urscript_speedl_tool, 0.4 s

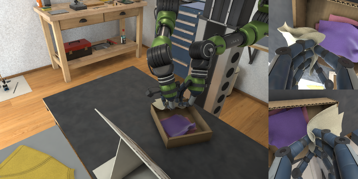R 150 516 627, 16 93 34, -30 -28 91, 0, tips 0 -8 146, 12 6 147, -12 7 149. L 204 518 645, -33 93 18, 29 28 -91, 0, tips 0 9 144, 12 -6 146, -12 -4 146. Base. Camera 617, 1 58 82, 100 -1 0

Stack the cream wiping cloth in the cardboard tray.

speedl(in_tool([0.007, -0.053, 0.018, 0.10, 0.00, -0.03]), a=5) # right
rq_move(255) # right
set_thumb([0.000, 0.000, 0.000]) # right
set_index([0.000, 0.000, 0.000]) # right
set_middle([0.000, 0.000, 0.000]) # right
speedl(in_tool([0.003, 0.054, 0.019, -0.09, -0.01, 0.03]), a=5) # left
rq_move(255) # left
set_thumb([0.000, 0.000, 0.000]) # left
set_index([0.000, 0.000, 0.000]) # left
set_middle([0.000, 0.000, 0.000]) # left
set_base([0.000, 0.000, 0.000])
